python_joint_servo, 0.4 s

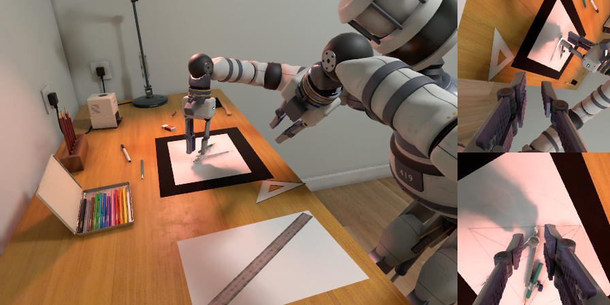R joints 124 53 103 81 90 96 -32, 533 -320 797, 15 8 -98, 86 -50 9, 27. L joints 137 39 106 113 113 63 -68, 391 -22 947, 13 -71 -69, 48 -57 67, 20. Torso joints 309. Camera 633 573 1201, -19 -88 -43, -97 24 -6
right.servo_j([2.164, 0.923, 1.790, 1.408, 1.568, 1.671, -0.566])
right.gripper.move(0.027)
left.servo_j([2.392, 0.683, 1.857, 1.972, 1.979, 1.096, -1.191])
left.gripper.move(0.020)
torso.move(0.309)

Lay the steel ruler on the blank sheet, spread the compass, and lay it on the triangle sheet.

right.servo_j([2.289, 0.900, 1.810, 1.349, 1.613, 1.802, -0.583])
right.gripper.move(0.050)
